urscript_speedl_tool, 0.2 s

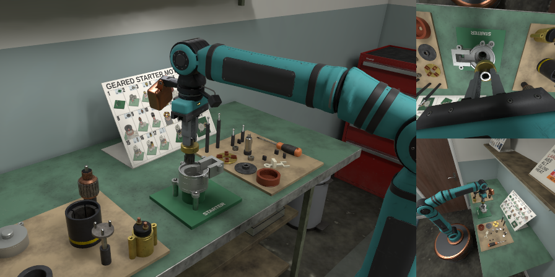R -33 447 916, 0 100 0, -50 -1 -86, 21. Base. Camera 654, 2 44 90, 100 -4 0

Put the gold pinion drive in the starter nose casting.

speedl(in_tool([0.017, -0.020, 0.055, -0.03, -0.02, 0.07]), a=5)
rq_move(231)
set_base([0.000, 0.000, 0.00])
